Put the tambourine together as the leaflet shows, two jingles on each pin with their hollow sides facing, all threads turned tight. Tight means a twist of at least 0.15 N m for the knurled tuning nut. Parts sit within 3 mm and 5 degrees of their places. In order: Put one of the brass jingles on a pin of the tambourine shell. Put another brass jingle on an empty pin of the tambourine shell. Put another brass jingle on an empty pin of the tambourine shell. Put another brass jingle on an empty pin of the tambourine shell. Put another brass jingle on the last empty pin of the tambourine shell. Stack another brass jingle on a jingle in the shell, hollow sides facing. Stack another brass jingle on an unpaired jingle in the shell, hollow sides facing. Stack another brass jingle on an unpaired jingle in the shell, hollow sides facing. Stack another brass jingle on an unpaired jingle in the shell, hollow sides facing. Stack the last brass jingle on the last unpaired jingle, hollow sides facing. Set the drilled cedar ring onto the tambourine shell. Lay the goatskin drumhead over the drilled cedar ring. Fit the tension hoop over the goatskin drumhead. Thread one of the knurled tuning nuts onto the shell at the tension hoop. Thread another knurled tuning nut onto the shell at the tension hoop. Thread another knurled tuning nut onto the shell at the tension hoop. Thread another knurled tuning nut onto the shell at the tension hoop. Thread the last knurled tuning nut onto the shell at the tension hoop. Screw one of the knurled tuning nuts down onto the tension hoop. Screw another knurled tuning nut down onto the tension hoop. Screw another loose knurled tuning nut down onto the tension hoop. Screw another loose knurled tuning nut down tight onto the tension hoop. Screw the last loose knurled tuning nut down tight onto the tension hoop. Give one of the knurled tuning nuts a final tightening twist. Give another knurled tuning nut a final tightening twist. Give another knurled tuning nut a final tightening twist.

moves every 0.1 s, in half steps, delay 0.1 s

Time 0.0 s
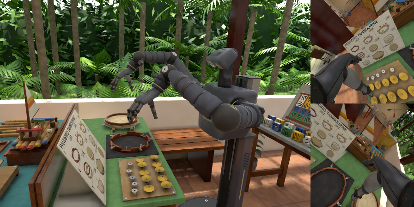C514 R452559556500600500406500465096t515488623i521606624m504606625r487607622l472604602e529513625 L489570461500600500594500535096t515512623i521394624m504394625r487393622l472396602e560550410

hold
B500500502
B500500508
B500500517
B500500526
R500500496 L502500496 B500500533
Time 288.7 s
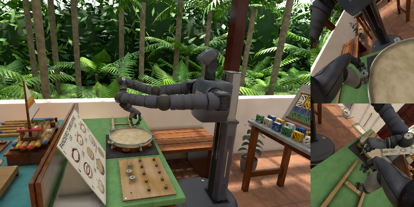C514 R449609627500600500536500407038t515520624i524573625m506573625r490540566l478539559e504585678 L470624581500600500416500446020t514473624i524438626m506438625r490457556l478459551e515571534

L500500500t501510500i500489500m500490501r500502504l500501502
Lt501508500m500491501r500501503l500502505
Lt501504500m500493500r500502506l500501504
Lt501500500m500497500r500500504
L500496500r500500504l500500502
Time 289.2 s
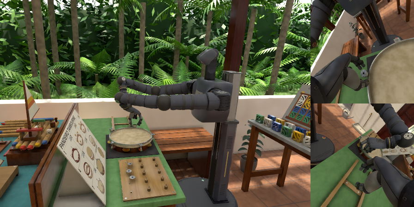C514 R449609627500600500536500407038t515520624i524573625m506573625r490540566l478539559e504585678 L470624581500600500416500446041t515482624i524426625m506426625r490459561l478460555e515571534

L500482500t500499500r500500502
L500466494500498500500r500500502
L501466470500482500500r500500502l501500502
L505476440500464500500
L506490410500448500500r500501501e528496365
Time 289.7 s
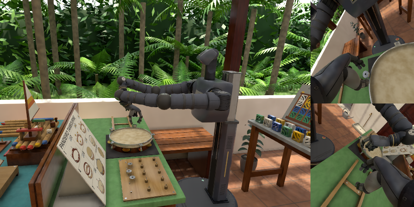C514 R449609627500600500536500407038t515520624i524573625m506573625r490540566l478539559e504585678 L470618578500600500419500441040t515481624i524426625m506426625r490459565l478460558e515569529

L507498392500438500500r500501501l500501501e543500356
L509500386500434500500e559500359
L509502388502432500500e568502371
L509500388502432500500
L509502388500434498500
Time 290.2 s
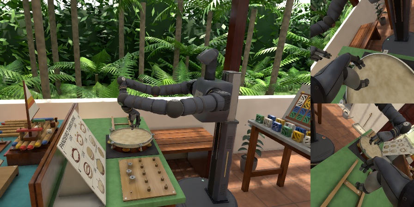C514 R449609627500600500536500407038t515520624i524573625m506573625r490540566l478539559e504585678 L472617547500600500470500405040t515481624i524426625m506426625r490460566l478461559e533569486

L507502388500434500500
L507502388500434500500e588492422
L509500388500432500500e583486434
L507500388500432500500
L507502388500434500500
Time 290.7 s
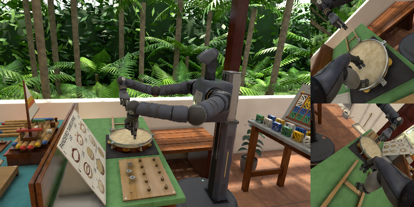C514 R449609627500600500536500407038t515520624i524573625m506573625r490540566l478539559e504585679 L474618520500600500527500404040t515481624i524426625m506426625r490460566l478461559e551568469

L507502388500434500500
L509502388500434500500
L509500388498434500500e563488475
L507500390498434500500e557488481
L507500390500434500500e549494488
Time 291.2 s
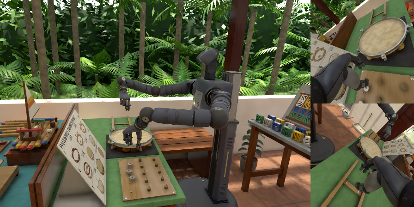C514 R449609627500600500536500407038t515520624i524573625m506573625r490540566l478539559e504585679 L476618489500600500579500438040t515481624i524426625m506426625r490460566l478461559e571566459

L507502388500434500500e543494490
L507502390500432500500
L507504400498434500500
L506512414498440500500
L505534442500462500500
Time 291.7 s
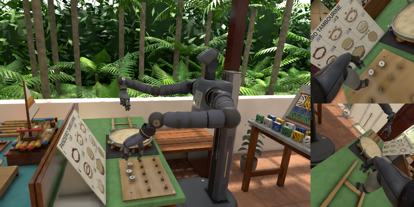C514 R449609627500600500536500407038t515520624i524573625m506573625r490540566l478539559e504585679 L478619459500600501600500497040t515481624i524426625m506426625r490460566l478461559e582565456

L503556468
L501554486498498500500
L500538496
L500518502
L500506504
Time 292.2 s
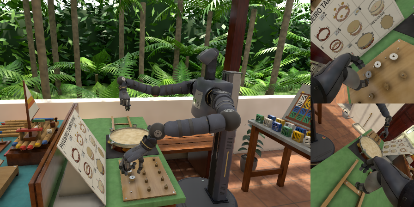C514 R449609627500600500536500407038t515520624i524573625m506573625r490540566l478539559e504585679 L479630450500600500599500514040t515481624i524426625m506426625r490460566l478461560e581568457

hold
L500500500
hold
hold
hold
L500512502
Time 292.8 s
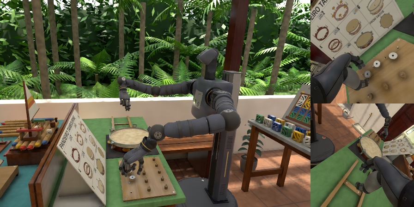C514 R449609627500600500536500407038t515520624i524573625m506573625r490540566l478539559e504585679 L479631450500600500599500514040t515481624i524426625m506426625r490460566l478461560e581568457

L502524502
L502526500
L500520500
L500512500
L500506500
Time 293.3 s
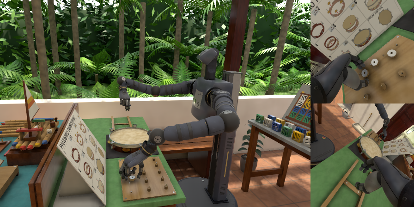C514 R449609627500600500536500407038t515520624i524573625m506573625r490540566l478539559e504585679 L479636451500600500599500514040t515481624i524426625m506426625r490460566l478461560e581569457

hold
hold
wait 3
Lt500491500i500509500m500508500
Lt500488500i500512500m500512500
Lt500488500i500513500m500512500
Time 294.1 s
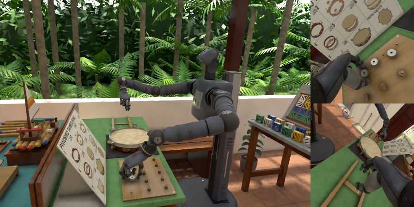C514 R449609627500600500536500407038t515520624i524573625m506573625r490540566l478539559e504585679 L479637451500600500599500514026t515474624i524433626m506433626r490460566l478461560e580569457

Lt500498499i500502499m500502499
Lt501493498i499503499m500502499r500500498l501499499
Lt502486496i499506498m500504498r500500497l501500497
Lt502485495i499509497m500506497r500500497l501500497
Lm500506497r500500497l501500497
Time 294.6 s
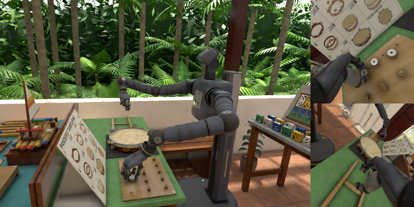C514 R449609627500600500536500407038t515520624i524573625m506573625r490540566l478539559e504585679 L479637450500600500599500514017t515468624i524436626m506437625r490460564l479461557e580569457

Lt501486496i498511497m500507498r500500497
Lr500500497l500500498
Lt502485496r500500497l500500498
hold
Li499509497r500499497l500499498
L500492500
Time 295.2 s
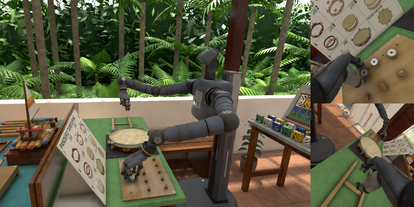C514 R449609627500600500536500407038t515520624i524573625m506573625r490540566l478539559e504585679 L479637450500600500599500514016t515469624i524437625m507439625r491460559l479461554e580569457

L500476500
L500452500r499499499l500499499
Re500502500 L502426502e508476498
L503420516500494500500
L504430540500480498500m499506497r500499499l500499499
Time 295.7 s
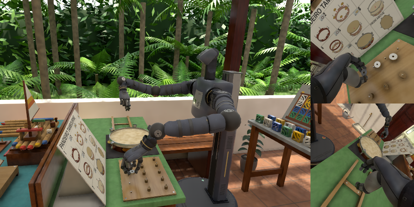C514 R449609627500600500536500407038t515520624i524573625m506573625r490540566l478539559e504585678 L479624451500600500599500515016t515469624i524437625m507439625r490459557l478459552e583565456

L507454568500466498500
L508478592500454500500
L509496607500446500500
L509498611500442500500
L511500611500442500500e427486521
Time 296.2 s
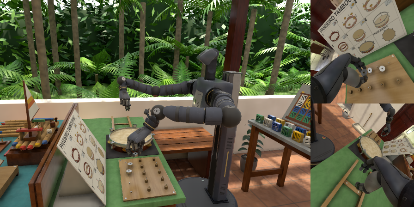C514 R449609627500600500536500407038t515520624i524573625m506573625r490540566l478539559e504585678 L481616473500600500586500551016t515469624i524437625m506439624r490458556l478458551e577563458

L511500609502444500500e417484528
L511500609502444500500e404488540
L511502611500444498500e393490553
L509500603500448498500
L508500586502454498500
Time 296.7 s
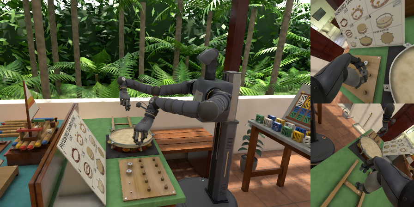C514 R449609627500600500536500407038t515520624i524573625m506573625r490540566l478539559e504585678 L484616500499600500553501585016t515469624i524437625m506439624r490458556l478458551e557560466

L507506562502466498500e438488549
L504512534500482498500e465484530
L501512514e485490513
L502510504502498498500e496494504
Le498490504
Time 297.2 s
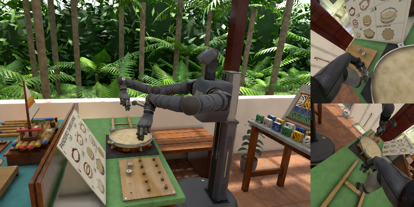C514 R449609627500600500536500407038t515520624i524573625m506573625r490540566l478539559e504585678 L485618514499600499530501595016t515469624i524437625m506439624r490458556l478458551e543558476

hold
hold
hold
hold
hold
L498508498
